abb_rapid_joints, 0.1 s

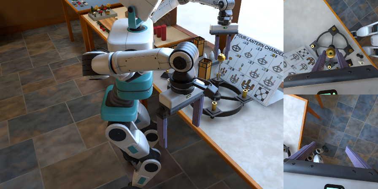R joints 30 127 -24 81 -60 105 -152, 234 -619 1145, 0 0 -100, -77 -64 0, 128. L joints 122 14 -108 74 -51 80 -35, 494 4 1069, 0 -21 -98, -100 0 0, 39. Torso joints 326. Base. Camera 171 -1184 1701, -7 81 -59, 100 5 -5
T_ROB_R: MoveAbsJ [30.4,126.8,-23.8,80.8,-60.1,105.3,-152.3], vmax, fine, tool0;
T_ROB_R: g_MoveTo 128.0;
T_ROB_L: MoveAbsJ [122.3,13.8,-107.7,74.4,-50.7,80.5,-34.9], vmax, fine, tool0;
T_ROB_L: g_MoveTo 39.1;
Set_torso [326.4];
Set_base [0.0,0.0,0.0];

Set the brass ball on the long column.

T_ROB_R: MoveAbsJ [29.6,126.5,-23.3,80.4,-60.1,105.3,-152.3], vmax, fine, tool0;
T_ROB_L: MoveAbsJ [119.7,14.3,-108.8,77.0,-52.7,77.1,-34.1], vmax, fine, tool0;
T_ROB_L: g_MoveTo 0.3;
Set_base [-0.2,0.0,0.0];
